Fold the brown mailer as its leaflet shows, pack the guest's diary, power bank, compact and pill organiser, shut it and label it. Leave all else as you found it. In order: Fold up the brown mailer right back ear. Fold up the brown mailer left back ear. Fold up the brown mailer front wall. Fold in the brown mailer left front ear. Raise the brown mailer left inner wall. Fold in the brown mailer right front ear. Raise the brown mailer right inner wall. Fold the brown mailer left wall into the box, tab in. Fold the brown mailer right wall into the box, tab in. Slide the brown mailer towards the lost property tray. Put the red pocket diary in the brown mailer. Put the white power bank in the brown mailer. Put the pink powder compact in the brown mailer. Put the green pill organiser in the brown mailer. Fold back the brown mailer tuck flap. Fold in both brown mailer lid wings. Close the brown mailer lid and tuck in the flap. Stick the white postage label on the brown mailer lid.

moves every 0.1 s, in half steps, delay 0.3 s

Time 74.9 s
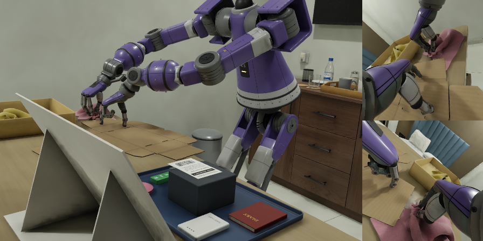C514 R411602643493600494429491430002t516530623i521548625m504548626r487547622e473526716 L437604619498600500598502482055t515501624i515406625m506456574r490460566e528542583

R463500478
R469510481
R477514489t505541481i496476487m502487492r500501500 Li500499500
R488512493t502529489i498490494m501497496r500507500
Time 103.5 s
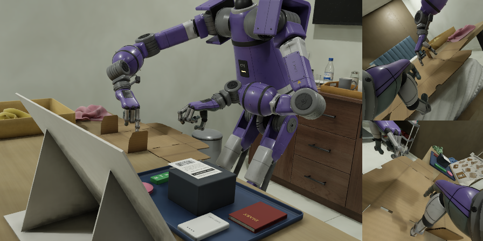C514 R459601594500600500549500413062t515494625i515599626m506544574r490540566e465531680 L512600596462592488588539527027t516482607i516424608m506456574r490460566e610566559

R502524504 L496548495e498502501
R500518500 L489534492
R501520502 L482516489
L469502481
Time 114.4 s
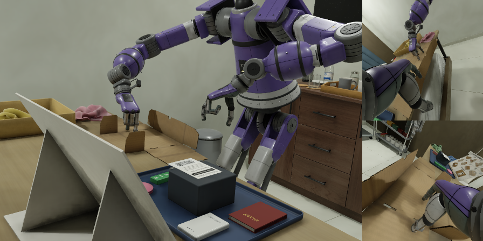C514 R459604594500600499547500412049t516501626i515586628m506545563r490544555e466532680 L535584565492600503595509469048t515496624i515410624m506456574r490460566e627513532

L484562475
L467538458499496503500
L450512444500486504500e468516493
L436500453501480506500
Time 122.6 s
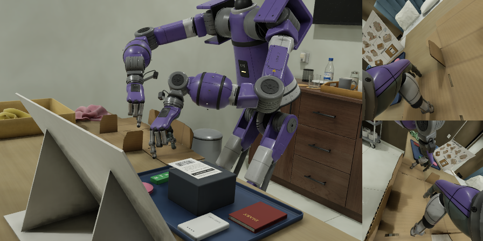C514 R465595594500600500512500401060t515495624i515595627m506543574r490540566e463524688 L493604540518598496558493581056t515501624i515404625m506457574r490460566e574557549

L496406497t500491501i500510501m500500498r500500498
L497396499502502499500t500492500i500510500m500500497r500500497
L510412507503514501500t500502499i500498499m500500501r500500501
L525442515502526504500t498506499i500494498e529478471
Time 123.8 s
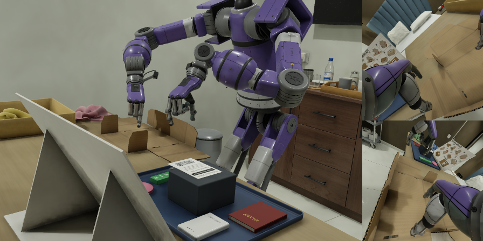C514 R466595594500600500512500401060t515495624i515595627m506543574r490540566e464524688 L506581548511599495580494560047t513496623i515411624m506457574r490460566e590550540

L543506526505538506500
L540506525505536506500
L540506525503536507500
L543508526503538507500
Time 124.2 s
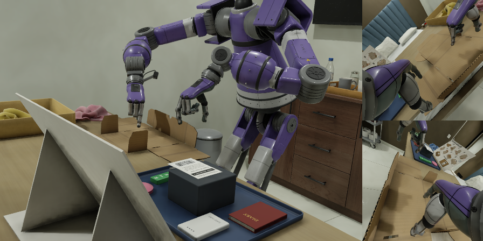C514 R466595594500600500512500401060t515495624i515595627m506543574r490540566e464524688 L515582554505600495594497535047t514496623i515411624m506457574r490460566e605545537

L543508526505538506500
L543506526505538506500
L540506525504538505500
L540506525504536505500
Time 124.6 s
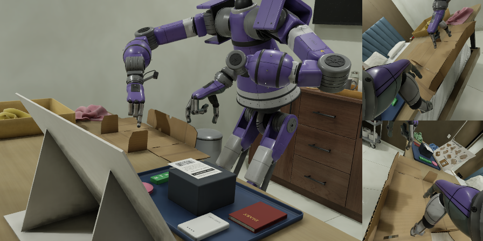C514 R466595594500600500512500401060t515495624i515595627m506543574r490540566e464524688 L523583559499600496600502509047t514496623i515411624m506457574r490460566e618535535

L533504520503530505500
L526504514503524505500
L515504508504514503500
hold
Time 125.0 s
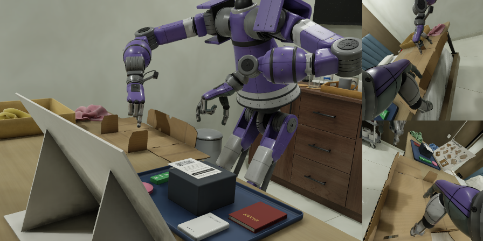C514 R466595594500600500512500401060t515495624i515595627m506543574r490540566e464524688 L531584565494600500598506482047t514496623i515411624m506457574r490460566e627523534

hold
L500500500500500500500
hold
Rt500499500i501506498m500500504r500500501
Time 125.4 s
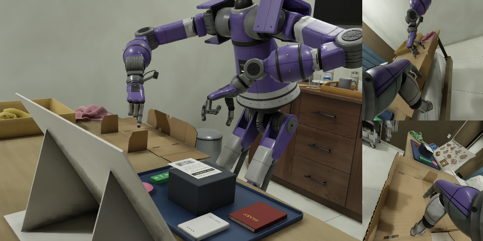C514 R466595594500600500512500401060t515495624i515595627m506543574r490540566e464524688 L535585567491600502595509472047t514496623i515411624m506457574r490460566e629517534

Rt500497500i503508498m499505523r500499513
Rt500495500i504509498m498528544r499507537
Rt501495499i505509498m497552543r497544552
Rm498550524r498561539
Rm501534505r499550515
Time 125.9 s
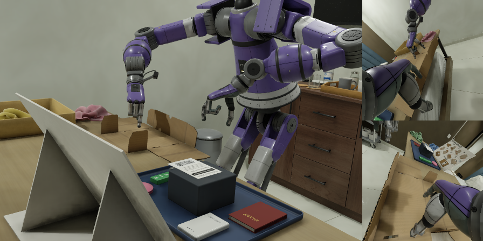C514 R466595594500600500512500401064t515492624i517598626m506545591r490538576e464524688 L535584567491600502595509472047t514496623i515411624m506457574r490460566e629517534

Rt500499500m501516500r500526500
Rr500512498
Rm500503500
Rt500503501i500497501m500497500r500499499
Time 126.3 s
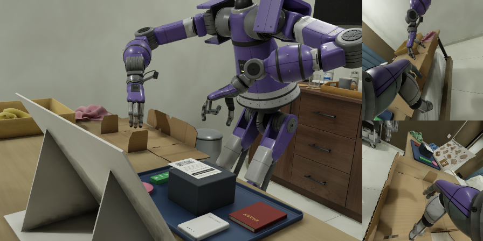C514 R466595594500600500512500401096t515488623i521604625m504601625r488598623e464524688 L535585567491600502595509472047t514496623i515411624m506457574r490460566e629517534

Rt500508502i500491501m500491500r500491500
Rt500513501i500489500m500489499r500488500
Rt500513500i500490499m500489499r500488500
Rt499510499i500497499m500495500r500495500
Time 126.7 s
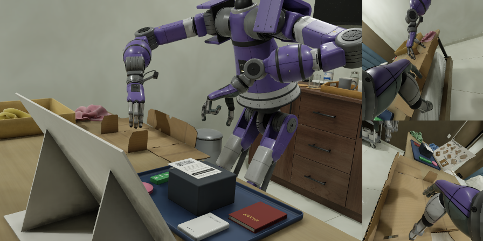C514 R466595594500600500512500401096t515489624i521602625m504604626r488604622e464524688 L535584567491600502595509472047t514496623i515411624m506457574r490460566e629517534

Rt499503500i500495500m500494501r500495500
Rt500504500m500498500
Rt501510500i500492500m500496500
Rt500501500i500499500m500499500
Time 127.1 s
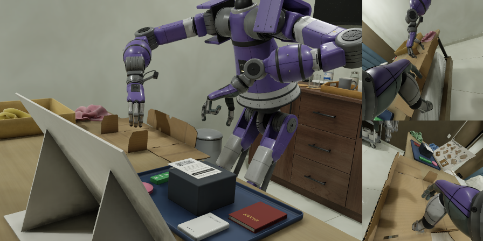C514 R466595594500600500512500401072t515505624i521591625m504592625r488591622e464524688 L535585567491600502595509472047t514496623i515411624m506457574r490460566e629517534

Rm500498500
hold
hold
R501504502
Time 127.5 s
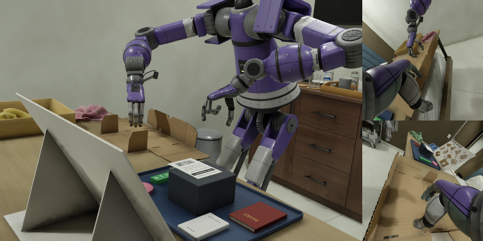C514 R466595594500600500512500401063t515509624i521585625m504588625r488589622e464524688 L535585567491600502595509472047t514496623i515411624m506457574r490460566e629517534

R501520506
R502538510500502500500 L500504500
R502544510500504500500 L497530495500502500500
R503540505 L496558491500504500500
R501534502 L494570487500504500500
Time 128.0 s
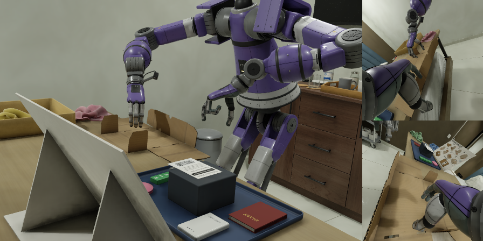C514 R466597594500600500512500401066t515506624i521587625m504587625r488588622e464525688 L535584567491600502595509472047t514496623i515411624m506457574r490460566e629517534

R501528502 L491560485
R500520504i500501500 L471534465501494502500
R500520504502500499500 L449510447502486504500
Rt500502500m500502501 L436502453501480506500
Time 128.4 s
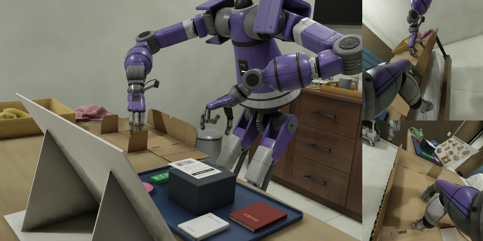C514 R466604595500600500510500401066t515506624i521586625m504587625r488588622e465529688 L534594565492600503595509470047t514496623i515411624m506457574r490460566e628524535

L435504473500476509500
Ri500503500m499503501 L435506497500474509500e468562517
L435504517500472509500
Rt500503500m499503501 L442500536501468511500
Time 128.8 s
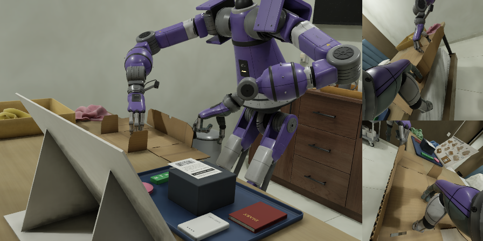C514 R466604595500600499510500401066t515505624i521586625m504586625r488588622e465529688 L525599557489599503597511477047t515496623i515411624m506457574r490460566e623531536

Rt500503501i500503501m499504502 L452494549501466511500t501500499i500499499
Rt500504501 L464488555497466508500t498499499i500498499
Ri500504501 L474484552498466505500t500499498i500501495
Ri500504500m500505501 L480486547499470503500t501497498i500501499
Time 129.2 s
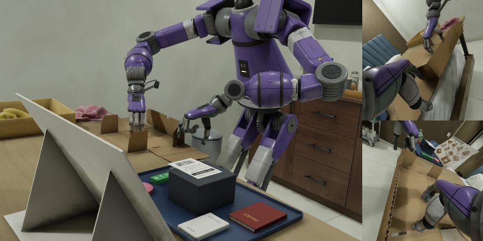C514 R466604595500600499510499401066t515505624i521586625m504586625r488588622e465530688 L513599560482598501598518497046t515496623i515412624m506457574r490460566e617546541

L486494540499474503500t501493501i500506501m500500499r500500499
Rt500504500i500502499m500501500 L488500532498480501500t501485499i501514498m500500497r500500497
Rt500509500i500497500m500499500 L491504524499484498500t501484498i502516497
Rt501515500i500493500m500497500 L491506518499490498500t501482496i502517495m500500497r500500497
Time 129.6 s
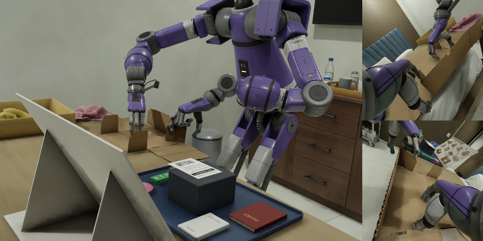C514 R466604595500600499511499401066t515506625i521586626m504586626r488588622e465529688 L507597570478598496596522520044t515494621i515414621m506457574r490460566e612562555

Rt501515500 L493508514500494500500t501490497i501509498m500500497r500500497
Rt501512500i500495500m500498500 L493506510500496500500t502491497i501506498m500500497r500500497
Rt500510500i500496500m500499500 L490504507500496500500t502491497i501504499m500500497r500500497
Rt500508500i500497500 L490502507m500500497r500499497
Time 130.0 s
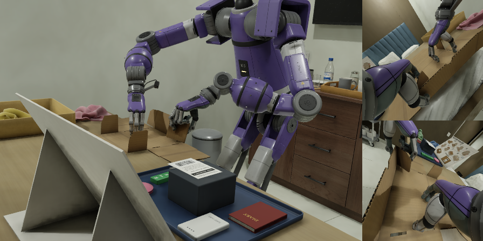C514 R466604595500600499510499401066t515505624i521587626m504586625r488588622e465529688 L505597575479598493592522531019t516477620i516431619m506456570r490460563e609569564

Rt500506500i500498500m500501500 L490500507t501497500i500498501m500500497r500499497
Rt500504500i500499500 L493500508500498500500t501511493i499489493m500501508r500501506
L493500508500496500500t501510495i500499491r500501508
Rt500503500i500499500 L494500507t500509504i503520489m500500506r500500506
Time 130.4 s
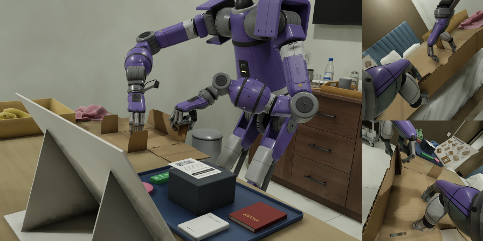C514 R466604595500600500510500401065t515507625i521587625m504585625r488588622e465529688 L504598577479598492591522534011t515473618i518438617m506456567r490459559e607571566

Rt500502500 L495500504t501495500i500503497m500499502r500500503
L497500504t500490491i499495499r500500501
L497500504t500500495i500499500
R499520507t500502500 L497498504t499507505i502511497m500500499r500500499
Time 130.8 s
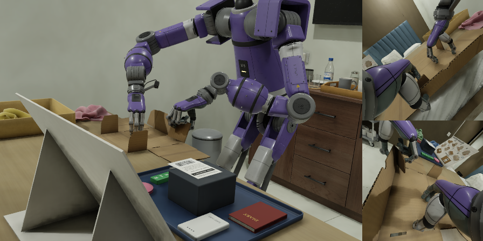C514 R466604595500600500510500401065t515507624i521587625m504586625r488588622e465529688 L503598578479597492591522536019t516482616i518439609m506457574r490460565e606572568

L497498504t499503507i502515495m500500497r500500497
Rt500501500 L497500504t501489496i504521491m500500497
L497500504t501483485i503517492m500500497r500500497
Lt500492488i501507499m500500497r500500497
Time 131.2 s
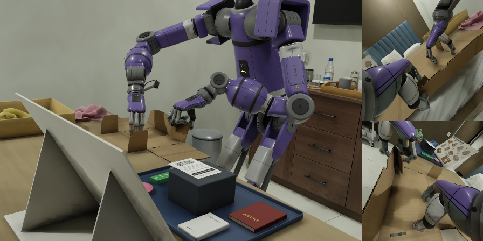C514 R466604595500600500510500401065t515506624i521587625m504585625r488588622e465529688 L503597579479597492591522536016t516480615i519442607m506456574r490460566e605572569

Lt499495492i500501501m500500497r500500497
Rm500502501 Lt499498495i500500502m500500497r500500497
Lt498501497m500500497r500499497
Lt498503498m500500497r500499497
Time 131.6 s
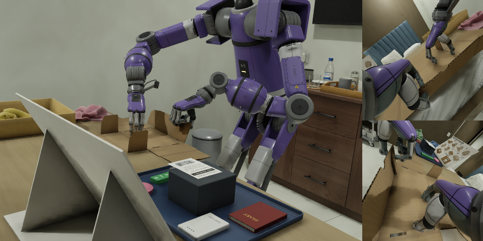C514 R466604595500600499510499401065t515506624i521587625m504585625r488588622e465530688 L502598580479598492591522536007t517478612i521456602m506456570r490460562e605573569

L498500501t498502500i500501499r500500499
L495494498500504500500t500499501m500500501r500501501
L491484495500508500500t501500501i499497501m500500502
L492468488500518500500t501501500
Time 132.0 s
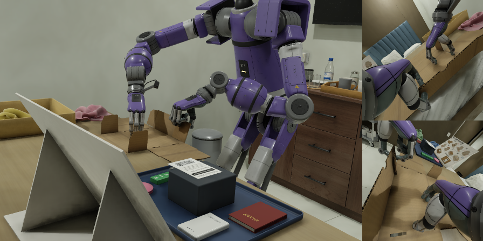C514 R466604595500600499510499401065t515506624i521587625m504585625r488588622e465530688 L502597580479597492591522536009t516479608i520455605m506456566r490459558e605573569

L500458485499524498500t501499499i500499500r500500501
L509468476498528496500t500500499
L515486466498530492500t499503499i499497500
L521496459499532489500t497509501i498485502m500500502r500500503
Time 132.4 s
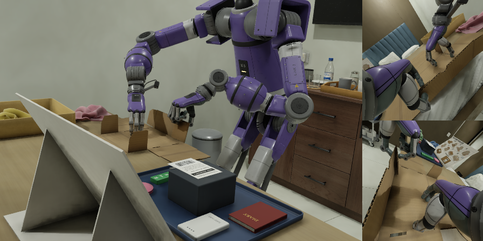C514 R466604595500600499511499401065t515506624i521587625m504585625r488588622e465530688 L501594579478597493593523530012t517481610i520453606m507456567r490460559e604571566

L524498456501534488500t497514508i497474502m500499503r500500505
L526498452501536488500t498509508i497478501m500499503r500500505
L525498451499538487500t500501503i498487500m500501505
L524496451499538487500t500496497r500500502
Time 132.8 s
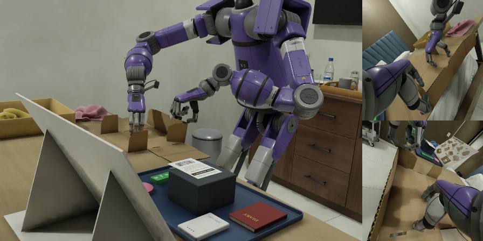C514 R466604595500600499510499401065t515506624i521587625m504585625r488588622e465530688 L505589573482598496598518509018t516485609i519447606m507456568r490460560e607562552

L524496451500536487500t501495494
L525498453500536487500t501496495
L525500455502536490500t501495495
L530508446504536498500t501495496
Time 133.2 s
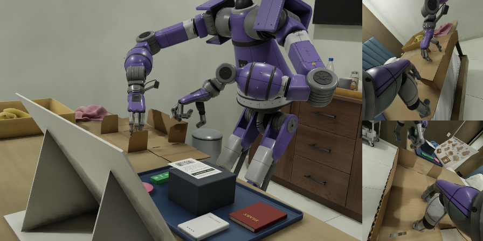C514 R466604595500600499510499401065t515506624i521587625m504585625r488588622e465530688 L511589564490599499598510483035t514491615i516425607m507457574r490460565e611547540

L531518439509532509500t501496497
L529530440515520522500
L524536447518510529500
L524540447520506533500t500499500
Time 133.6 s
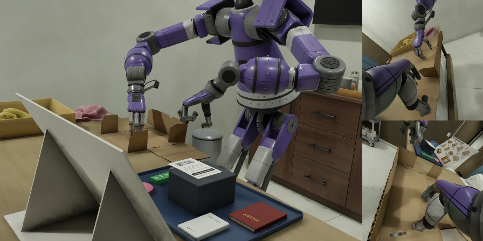C514 R466604595500600499511499401065t515506624i521587625m504585625r488588622e465530688 L517589554495600501591505459029t516484608i516425607m507457574r490460566e613537534

L522540448520504533500
L517536457515504528500
L512526470512502521500
L506516484506502513500
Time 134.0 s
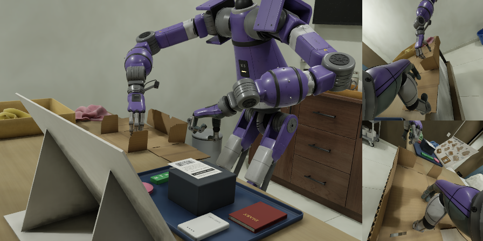C514 R466604595500600499511499401065t515506624i521587625m504585625r488588622e465530688 L522595543478597514583526451026t516482606i516425607m507457574r490460566e620536537

L501508493503500505500
hold
hold
hold
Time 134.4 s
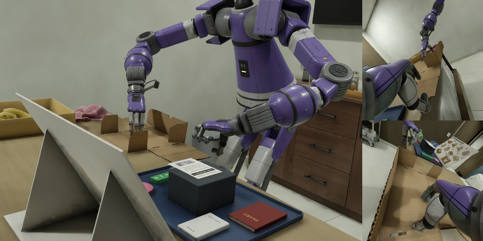C514 R466604595500600499511499401065t515506624i521587625m504585625r488588622e465530688 L524600536463590523577543453026t516481606i516425607m507457574r490460566e621544542

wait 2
L496520497500502500500
L495542494500504500500
L494550496
L495544503
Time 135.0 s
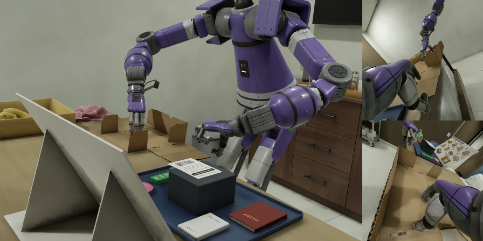C514 R466604595500600499511499401065t515506624i521587625m504585625r488588622e465530688 L524601536462590523577544453026t516481606i516425607m507457574r490460566e621544542

L493528510
L490512516e496502500
L484502523
L481496525
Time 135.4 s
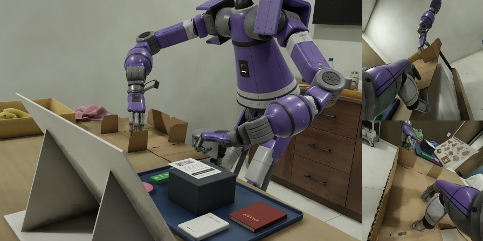C514 R466604595500600499511499401065t515506624i521587625m504585625r488588622e465530688 L523609536463590523576544452026t516481606i516425607m507457574r490460566e616550544

L485482520504500503500
L492462511505500506500
L494446505507500510500
L487434506509500515500
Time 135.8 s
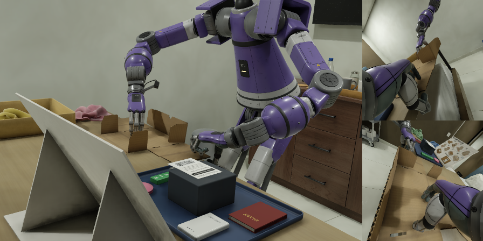C514 R466604595500600499510499401065t515506624i521587625m504585625r488588622e465529688 L521610540463590523576544452026t516481606i516425607m507457574r490460566e616550544

L476428511513500518500
L468422517513500518500e503494496
L460424523510500517500e495494494
L453432526509500514500
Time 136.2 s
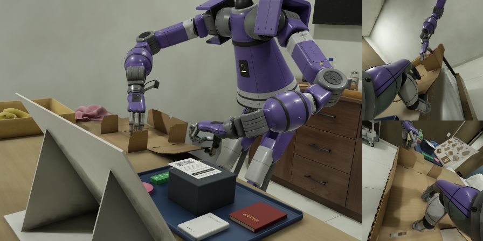C514 R466604595500600499510499401065t515506624i521587625m504585625r488588622e465529688 L519600542456586527573551454026t516482607i516425607m507457574r490460566e618549544

L446442532504500505500
L439448540498500496500
L429458551493500490500
L422466561491500485500
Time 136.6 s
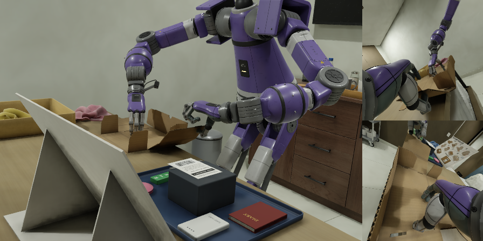C514 R466604595500600499510499401065t515506624i521587625m504585625r488588622e465529688 L511584547447578533566563459026t516482607i516425607m507457574r490460566e618548543

L423480567490500483500
L427492570491500485500e424486478
L441510563491498485500e430492486
L455520550491498485500
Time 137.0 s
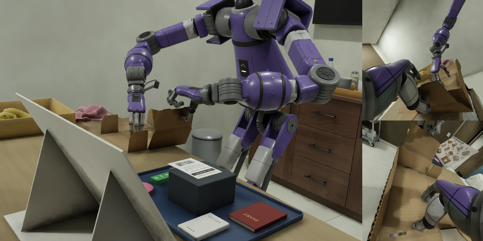C514 R466604595500600499510499401065t515506624i521587625m504585625r488588622e465529688 L498575557452582531569557456026t516482607i516425607m507457574r490460566e608545538

L470526534490500483500
L482528517490500483500
L491530509491500486500
L494528505494500492500
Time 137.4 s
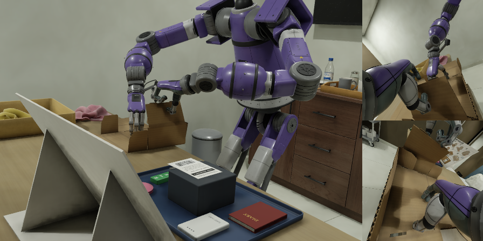C514 R466604595500600499510499401065t515506624i521587625m504585625r488588622e465530688 L486576569462589524576545453026t516482606i516425607m507457574r490460566e594544535

L495520504496500495500
Lt500501500
Lt500502500
hold
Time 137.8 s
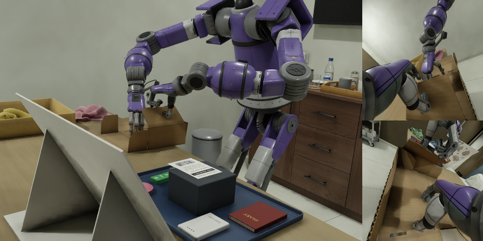C514 R466604595500600499510499401065t515506624i521587625m504585625r488588622e465530688 L483581572471594519579535450025t516481606i516425607m507457574r490460566e588544536

Lt500502501
Lt501502501
L499500498t500502501
L506482489498500496500
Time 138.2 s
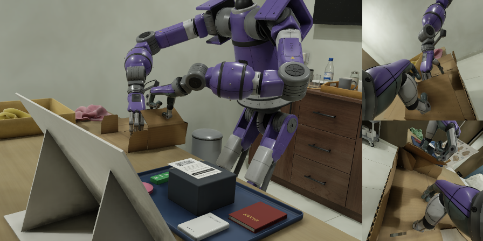C514 R466604595500600499510499401065t515506624i521587625m504585625r488588622e465530688 L483582572471594518580534450025t516481606i516425607m507457574r490460566e587544536

L511458477497500493500
L518442463493500490500
L521442455491500486500
L521450446491500485500
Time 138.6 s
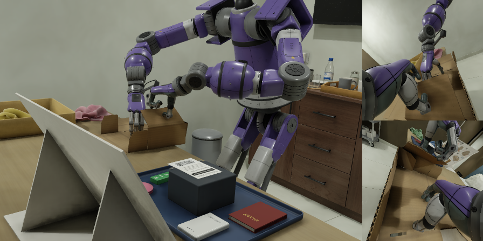C514 R466604595500600499511499401065t515506624i521587625m504585625r488588622e465530688 L484581572472594517580533450027t516482607i516425607m507457574r490460566e588543535

R499514507 L517466450492498484500t499502500i499497500
R499488507 L506486475494490487500t499507508i499491509
R501456506e493472512 L499500503495482489500t499510513i499489514
R501418506t500499500i500501500e488456521 L495508522498474490500
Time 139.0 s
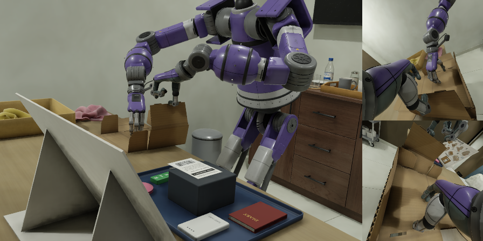C514 R466604595500600499510499401065t515506624i521587625m504585625r488588622e465530688 L489570563481597512582523448028t516483607i516425607m507457574r490460566e589535531

R506406517500502500500t500498500i500503500m500502500r500501500e491452533 L495510527498470490500
R517422545497506499500t500497500 L494514529498468490500
R528446573496508500500 L493510528497468493500
R535480594496510497500r500501500 L493514528498468492500
